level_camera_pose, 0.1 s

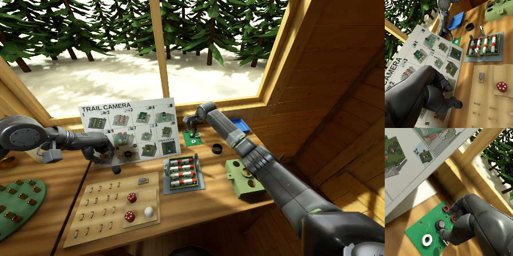R -1 523 589, 0 100 0, -55 0 83, 23, tips 15 20 124, 15 74 126, 6 43 75, -10 40 67, -21 39 60. L -314 404 298, 0 100 0, -62 0 -79, 6, tips 14 -31 124, 16 -62 125, 6 -43 74, -10 -40 66, -21 -39 60. Base. Camera 566, 1 65 76, 100 -1 0
R500631397500600500445500583023t500500500i500500500m500500500r500500500l500500500 L422601325500600500438500421006t500500500i500500500m500500500r500500500l500500500 B500500500

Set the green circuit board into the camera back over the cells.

R500632397500600500445500583023 L410599322500600500430500429007m500500499r500500499
